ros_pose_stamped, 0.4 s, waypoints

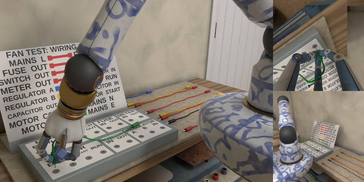R 358 465 97, 42 14 -90, 78 45 44, 7, tips 0 -10 145, 11 5 146, -11 5 146. Base. Camera -195 664 461, 73 -60 -34, -63 -77 0
pose: {position: {x: 0.3578, y: 0.4646, z: 0.0969}, orientation: {x: 0.495, y: 0.838, z: 0.174, w: 0.148}}
gripper: {position: 0.0071}
thumb: {thumb_x: 0.0000, thumb_y: -0.0099, thumb_z: 0.1452}
index: {index_x: 0.0113, index_y: 0.0050, index_z: 0.1462}
middle: {middle_x: -0.0114, middle_y: 0.0049, middle_z: 0.1459}
base: {forward: 0.0000, left: 0.0000, turn_left: 0.000}

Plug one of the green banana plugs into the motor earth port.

pose: {position: {x: 0.3567, y: 0.4653, z: 0.0868}, orientation: {x: 0.496, y: 0.838, z: 0.175, w: 0.145}}
gripper: {position: 0.0000}
thumb: {thumb_x: 0.0000, thumb_y: 0.0038, thumb_z: 0.1373}
index: {index_x: -0.0099, index_y: -0.0055, index_z: 0.1328}
middle: {middle_x: 0.0093, middle_y: -0.0052, middle_z: 0.1327}
base: {forward: -0.0002, left: 0.0001, turn_left: 0.000}
